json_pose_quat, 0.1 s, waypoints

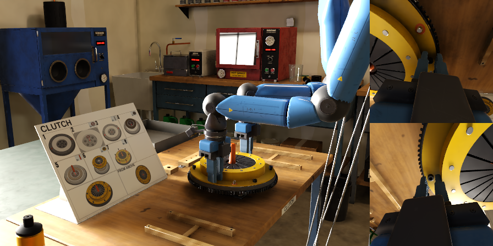R 340 -184 900, 0 0 -100, 57 82 0, 18. L 463 43 901, 0 0 -100, 68 73 0, 18. Base. Camera 516 1194 1343, 3 -97 -23, -100 -3 -1
{"right": {"position": [0.340, -0.184, 0.900], "rotation": [0.001, 0.298, 0.955, 0.001], "gripper": 0.018}, "left": {"position": [0.463, 0.043, 0.901], "rotation": [0.000, -0.367, -0.930, 0.001], "gripper": 0.018}, "base": [0.000, 0.000, 0.000]}

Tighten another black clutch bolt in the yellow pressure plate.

{"right": {"position": [0.339, -0.184, 0.900], "rotation": [0.000, 0.288, 0.958, 0.001], "gripper": 0.000}, "left": {"rotation": [-0.002, -0.358, -0.934, -0.001], "gripper": 0.000}}
